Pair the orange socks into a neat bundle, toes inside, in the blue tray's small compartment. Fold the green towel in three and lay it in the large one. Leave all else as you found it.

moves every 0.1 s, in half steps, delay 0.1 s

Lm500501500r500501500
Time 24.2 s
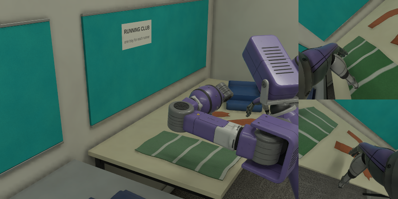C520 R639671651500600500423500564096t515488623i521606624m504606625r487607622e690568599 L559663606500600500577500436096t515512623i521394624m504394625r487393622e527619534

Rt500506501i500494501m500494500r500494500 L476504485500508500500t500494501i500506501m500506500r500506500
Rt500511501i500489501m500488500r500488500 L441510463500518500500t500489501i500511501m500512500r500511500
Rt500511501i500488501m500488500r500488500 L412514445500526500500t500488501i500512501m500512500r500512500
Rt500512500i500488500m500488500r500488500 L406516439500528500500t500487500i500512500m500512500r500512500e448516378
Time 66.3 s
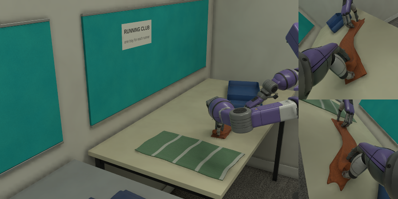C520 R651700715500600500401500488044t515517624i521577625m504577626r488576622e744631741 L595700672500600500460500409045t515483624i521424626m504423625r488423622e597644579

R494444501500492500500e502472500 L495428489e496466484
R472450504500480500500e476472503 L493410477504498499500e498460470
R450478504500470500500e448484505 L489414463508496497500e504466451
R436492502500464500500 L486424451513492492500
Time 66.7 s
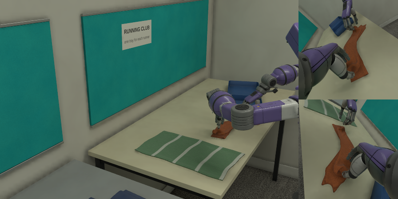C520 R648691716500600500403500478044t515517624i521577625m504577626r488576622e743628741 L594686668500600502460502408045t515483624i521424626m504423625r488423622e596638576

R431496499500462500500 L484432439517490492500
R426498491500462500500 L483438428519490492500
R423502482500466500500 L483448428519490492500
R431522462500476500500 L488468453513492494500
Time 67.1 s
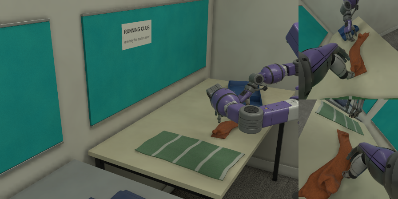C520 R631691714500600500413500450044t515517624i521577625m504577626r488576622e722629740 L590670654505599516468517407045t515483624i521424626m504423625r488423622e602634555

R448546452e432518486 L496490484
R473558465
R493550489
R500532500
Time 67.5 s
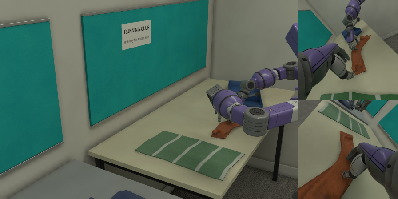C520 R624701707501600500416500446044t515517624i521577625m504577626r488576622e712633738 L590669652506598519470520407045t515483624i521424626m504423625r488423622e603634553

R500512500
hold
hold
Rt500507500i500496500m500495500r500495500
hold
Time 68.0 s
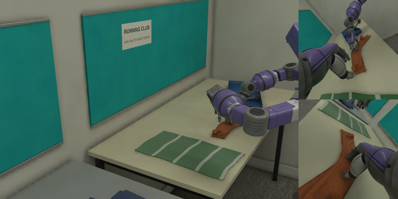C520 R624702707500600500416500446042t515518624i521575625m504575625r488575622e712634738 L590669652506598519470520407045t515483624i521424626m504423625r488423622e603634553

Ri500496500r500495500
Rt500505500i500496501m500496501r500495500
Rt500505500m500496501r500495500
Ri500495500m500495500r500495500
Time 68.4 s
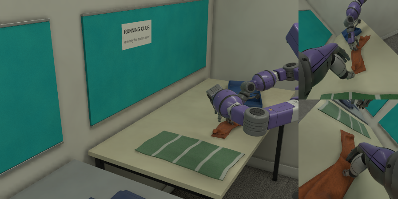C520 R624701707500600500416500447031t515524625i521570626m504569626r488568622e712634738 L590669652506598519470520407045t515483624i521424626m504423625r488423622e603634553

Rt500505500i500494500m500494500r500495500
Rt500505500i500494500m500495500r500495500
Rt500505500i500494500m500495500r500495500
Rt500505500i500494500m500495500r500495500
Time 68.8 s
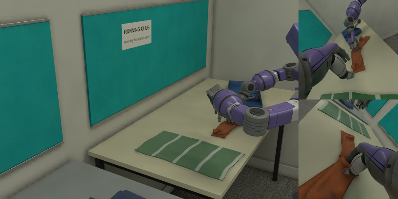C520 R624701707500600500416500446021t515528625i521564626m504564625r488562622e712634738 L590669652506598519470520407045t515483624i521424626m504423625r488423622e603634553

Rt500505500i500494500m500495500r500495500
Rt500506500i500494500m500495500r500495500
Rt500506500i500493500m500495500r500495500
Rt500507499i500493499m500495500r500494500
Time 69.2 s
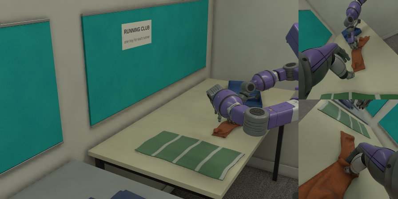C520 R624701707500600500415500447008t515533625i521556626m504557625r488555622e712634738 L590669652506598519470520407045t515483624i521424626m504423625r488423622e603634553

Rt500508499i500492499m500495500r500494500
Rt500503499i500493499m500494500r500494500
Ri499493498m500494499r500495499
Ri499497499m500493499
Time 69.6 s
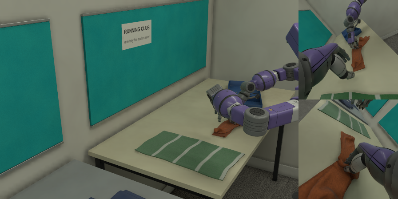C520 R623701707500600500416500447004t514533626i522552626m504553626r488549622e712634738 L590669652506598519470520407045t515483624i521424626m504423625r488423622e603634553

Rt501513497i499494498m500498499
Rt503525492i499488495m501496497 L500500500
Rt504535486i498481492m501492495
Rt504537484i497480491m501490495
R497486494
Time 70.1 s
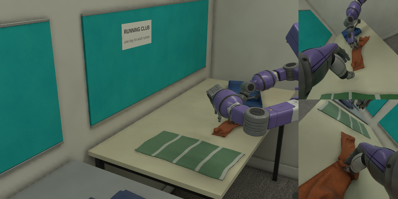C520 R624701707500600500416500447002t515534625i521550626m504552626r487548622e712634738 L590669652506598519470520407045t515483624i521424626m504423625r488423622e603634553

R490446481
R478412467t505537483m500489494e483454496
R472398457e475440491
R467402450500496500500
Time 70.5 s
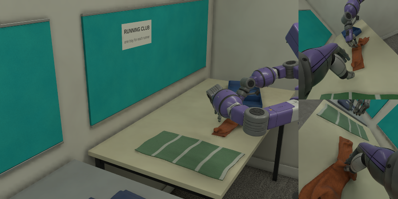C520 R621692703500600500415500447002t515534626i522550626m504553626r488547622e710629738 L590669652506598519470519407045t515483624i521424626m504423625r488423622e603634553

R463408444500492500500i497480490
R458416441500488500500
R455420435500484500500
R453426431500480500500i497479490e439464461
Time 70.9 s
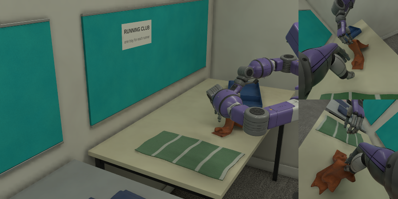C520 R613670690500600500419500441002t515535625i522551626m504553626r488547621e698618732 L590669652506598519470519407045t515483624i521424626m504423625r488423622e603633553

R451430428500478500500
R448436424500476500500
R446442420500474500500
R465480448500480502500
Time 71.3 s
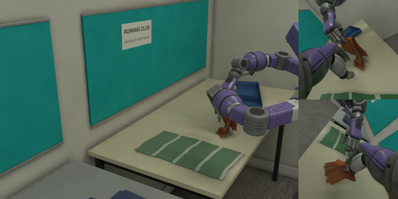C520 R603656675500600500430501429002t515535625i522551626m504553626r488547621e683613721 L590669652506598519470519407045t515483624i521424626m504423625r488423622e603633553

R497536494498490502500e494522501
R525576537e528536533
R537584556500504500500
R542582561500508500500
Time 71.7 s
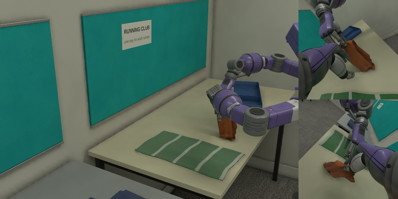C520 R603664675500600500435500424002t515535625i522551626m504553626r488547621e686619724 L590669652506598519470520407045t515483624i521424626m504423625r488423622e603634553

R542576563500510500500
R545572565500512500500
R545570567500514500500e561528535
R547568567500516500500e560524531
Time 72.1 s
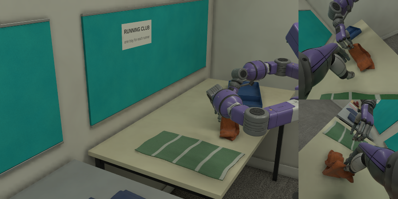C520 R612680688499600500429499430002t515535625i522551626m504553626r488547621e698626733 L590669652506598519470520407045t515483624i521424626m504423625r488423622e603634553

R547566569500518498500e560524527
R547564571500522498500e559524523
R548562573500526500500
R540550557502520500500
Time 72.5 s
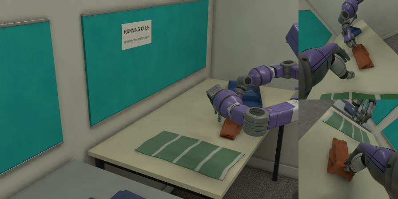C520 R620692700500600500421500438002t515535625i522551626m504553626r488547621e707630737 L590669652506598519470520407045t515483624i521424626m504423625r488423622e603634553

R520526528502510500500
hold
hold
R500498500
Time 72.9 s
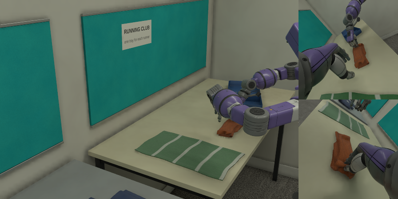C520 R625698708500600500416500446002t515535625i522551626m504553626r488547621e714633739 L590669652506598519470520407045t515483624i521424626m504423625r488423622e603633553

hold
R500500500
hold
R500500500t504531486i497483492m501492495r499503501
R500498500t502512495i499502500m500505499r499509501
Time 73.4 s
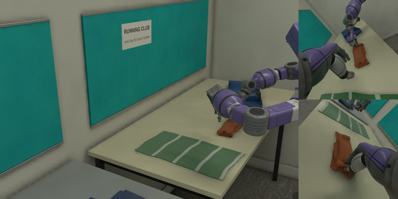C520 R625698708500600501416500446002t515535625i522551626m504553626r488547621e714633739 L590669652506598519470520407045t515483624i521424626m504423625r488423622e603633553

R500496500t500489499i499518501m500520500r499526501
R500494500t500479500i500524500m500523500r499527500
R500494500t500475500i498521498m501519499r501518499
R500494500t500487499i499513498m501508499r501508499
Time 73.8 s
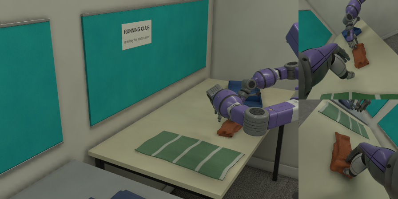C520 R625697708500600501416500446042t515518625i522574626m504577626r486576622e714632739 L590669652506598519470520407045t515483624i521424626m504423625r488423622e603633553

R500496500t500497500i499505500m500502500
R500496500i500501500
R500482498498498500500
R498458496498496500500t500501500
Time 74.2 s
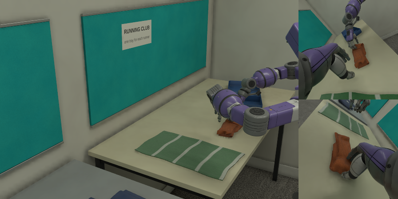C520 R625696708500600500416500446049t515515625i521578625m504579625r487578622e714632739 L590669652506598519470520407045t515483624i521424626m504423625r488423622e603633553

R495454493500486500500
R490472485500474500500
R485492478500464500500e465502490
R483498474500460500500
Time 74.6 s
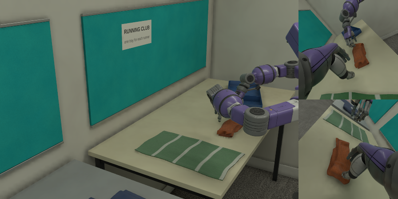C520 R623689705500600500426500433048t515515624i521578625m504579626r487578622e710630738 L590669652506598519470519407045t515483624i521424626m504423625r488423622e603634553

R482498472500462500500
R482498468500462500500
R475504461500466500500
R463512444500470500500
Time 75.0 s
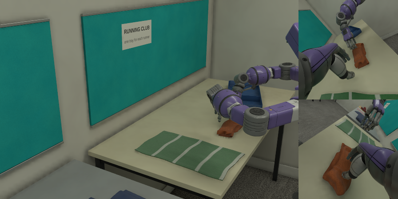C520 R620688700499600500444500417048t515515624i521578625m504579626r487578622e704632735 L590669652506598519470519407045t515483624i521424626m504423625r488423622e603634553

R463530444500480500500
R473546461e461520477
R488556483
R497552494
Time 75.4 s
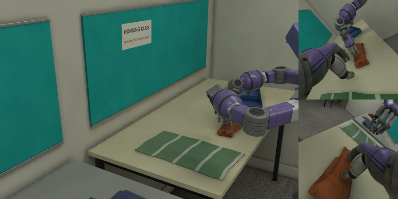C520 R613697690500600500454500411048t515515624i521578625m504579626r487578622e692638729 L590669652506598519470519407045t515483624i521424626m504423625r488423622e603634553

R500540498500500500500
hold
R502510502
hold
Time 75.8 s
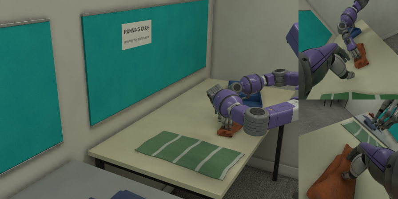C520 R613701690499600500455500411048t515515624i521578625m504578625r487578622e692640728 L590669652506598519470520407045t515483624i521424626m504423625r488423622e603634553

hold
Rt500505500i500495500m500495500r500495500
hold
Rm500495500r500495500
Rt500505500i500496500m500495500r500494500
Ri500496500m500495500r500494500
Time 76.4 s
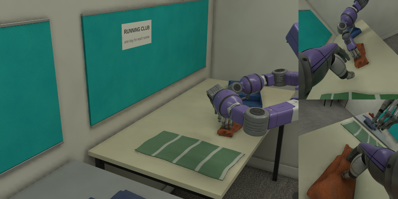C520 R613701690499600500454500411042t515516624i521574625m504573625r487573622e692640728 L590669652506598519470520407045t515483624i521424626m504423625r488423622e603634553

Rt500505500i500496500m500495500r500494500
Rt500506500i500496500m500495500r500494500
Ri500496500m500495500r500494500
Rt500506499i500496500m500495500r500494500
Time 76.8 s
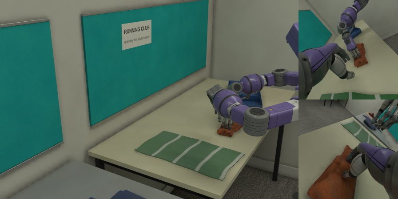C520 R613701690500600500454500411035t515518625i521569625m504567625r487565622e692640728 L590669652506598519470520407045t515483624i521424626m504423625r488423622e603634553

Rt500507499i500496500m500495500r500494500
Rt500507500i500496500m500495500r500494500
Ri500496500m500495500r500494500
Rt500506500i500496500m500495500r500494500
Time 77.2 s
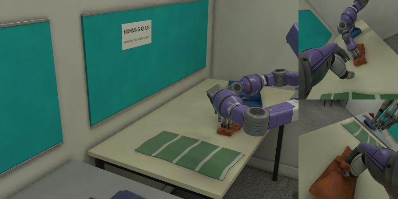C520 R613701690499600500454500411026t515522625i521564625m504561625r487557622e692640728 L590669652506598519470520407045t515483624i521424626m504423625r488423622e603634553

Rt500502499i500496500m500495500r500494499
Ri500496500m500495500r501493499
Rt500502500i500495500m500495500r501494500
Ri500495500m500495500
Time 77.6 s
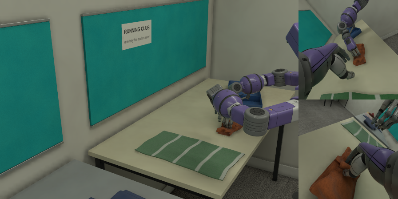C520 R613701690499600500454500411021t515522624i521559625m504556625r487550622e692640728 L590669652506598519470520407045t515483624i521424626m504423625r488423622e603634553

Ri500495500m500495500
Ri500494500m500495500
Ri500494500m500494500
Ri500493499
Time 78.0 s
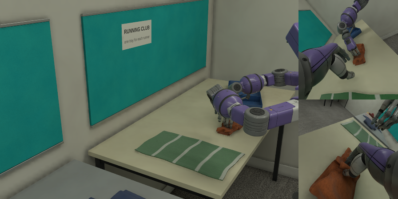C520 R613701690499600500454500411016t514522625i521554626m504551626r488547622e692640728 L590669652506598519470520407045t515483624i521424626m504423625r488423622e603634553

Rt501508499i500497499m500498499
Rt502525495i499489496m501495497
Rt504539486i498482491m501490494
Rt506546479i498478488m501487493
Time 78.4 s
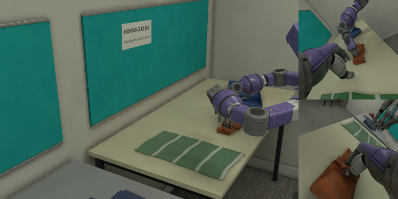C520 R613701690499600500454500411006t514527625i520548625m504548625r488547622e692640728 L590669652506598519470520407045t515483624i521424626m504423625r488423622e603634553

Rt506544479i497477487
hold
Rt506543479i497476487m501486492
R502486500t506544479
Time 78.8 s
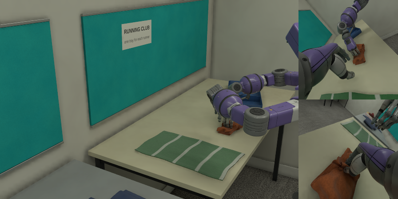C520 R613701690499600500454500411004t514529624i521548625m505548626r488547622e692640728 L590669652506598519470520407045t515483624i521424626m504423625r488423622e603634553

R502444500i496475486
R500408500t506544478e503448508
R500390500e501438506
R500388502500502500500e507440505
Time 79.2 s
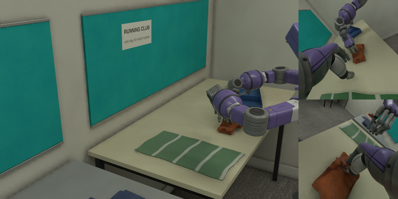C520 R613688690500600500455500411003t514530624i522548625m504549627r488547622e693631730 L590669652506598519470520407045t515483624i521424626m504423625r488423622e603633553

R503394508t507544478e506446503
R507402525500510500500
R517416554500522498500
R524432578500532498500
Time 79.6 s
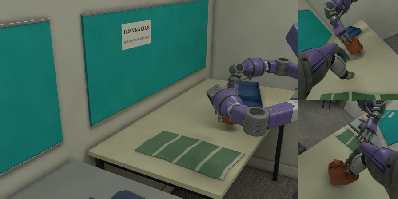C520 R614666693499600500450500413003t514531624i522549625m504549627r488547622e697621732 L590669652506598519470520407045t515483624i521424626m504423625r488423622e603634553

R527446589500536500500
R527458589500536500500e557474519
R528466591500536500500t507544478e557478517
R528472593500538500500e550480514
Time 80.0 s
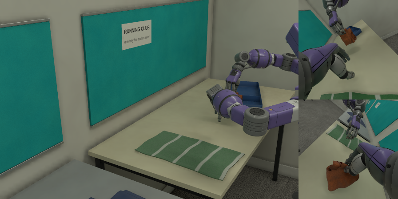C520 R620656712500600500430500429003t513531624i522548625m503550627r488547622e709616736 L590669652506598519470520407045t515483624i521424626m504423625r488423622e603633553

R528480591500538500500
R528486591500538498500
R526488591502538500500r500499499
R525496590502536500500
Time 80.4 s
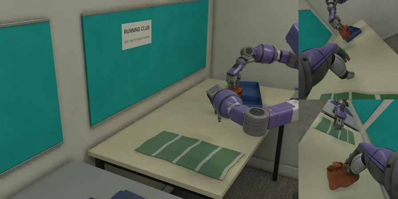C520 R625651731500600499413500451003t512531624i522548625m503550627r488548623e718615738 L590669652506598519470520407045t515483624i521424626m504423625r488423622e603634553

R528500591502536500500e533500506
R528502593500538500500e527498505
R528504591500538500500e525498503
R528504591500536500500e518498502
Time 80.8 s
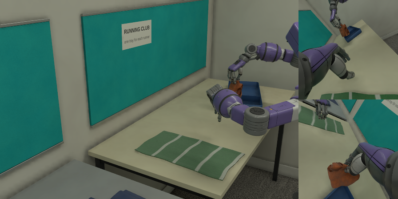C520 R631652750500600500403500475003t511531624i522548625m503550627r487548622e724615739 L590669652506598519470520407045t515483624i521424626m504423625r488423622e603634553

R528500593502538500500
R527504589502538500500
R527506589502536500500
R528508591500536500500
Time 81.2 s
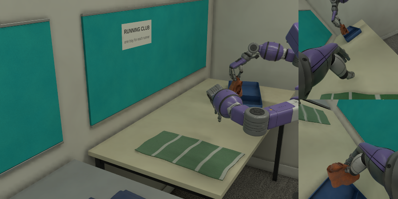C520 R636652769500600500400500503002t510531624i521547625m503551627r487549622e726615740 L590669652506598519470520407045t515483624i521424626m504423625r488423622e603634553

R526510591500538500500
R521508572502530500500
R510504535502514500500
hold
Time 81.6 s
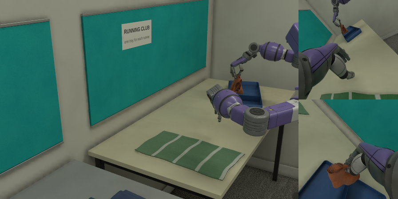C520 R641654786500600500403500525002t509531624i521547624m503551627r487549622e724616740 L590669652506598519470519407045t515483624i521424626m504423625r488423622e603634553

hold
hold
hold
hold
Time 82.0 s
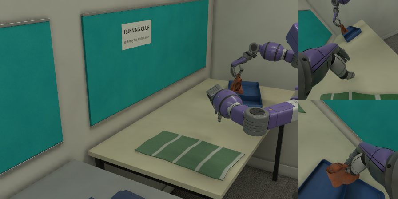C520 R641654786500600500403500525002t509531624i521547624m503551627r487549622e724616740 L590669652506598519470520407045t515483624i521424626m504423625r488423622e603634553

hold
hold
hold
hold
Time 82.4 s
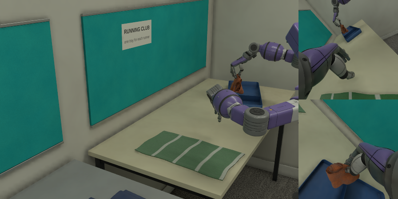C520 R641654786500600500403500525002t509531624i521547624m503551627r487549622e724616740 L590669652506598519470520407045t515483624i521424626m504423625r488423622e603634553

hold
hold
hold
hold
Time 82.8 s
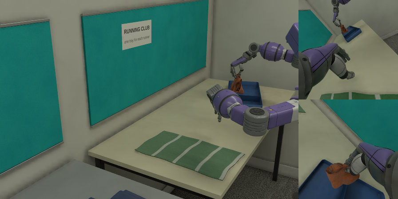C520 R641654786500600500403500525002t509531624i521547624m503551627r487549622e724616740 L590669652506598519470520407045t515483624i521424626m504423625r488423622e603634553

hold
hold
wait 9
R492538501e498510500
R488576502500498500500e493526505
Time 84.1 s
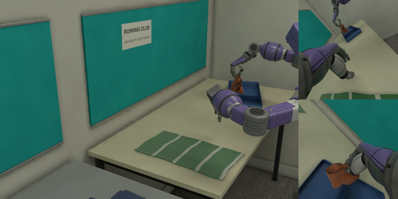C520 R641654786500600500403500525002t509532624i521547624m503551627r487549622e724617740 L590669652506598519470520407045t515483624i521424626m504423625r488423622e603634553

R500594500e511534505
R520582496
R539574491
R549568488
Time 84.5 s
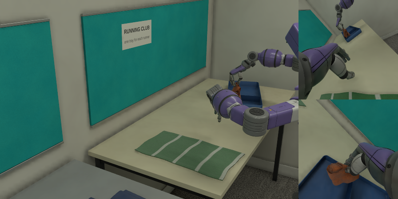C520 R642672785500600500403500524002t509532624i521547624m503551627r487549622e729624741 L590669652506598519470520407045t515483624i521424626m504423625r488423622e603634553

R555562487
R561560484
R561554484
R561550484
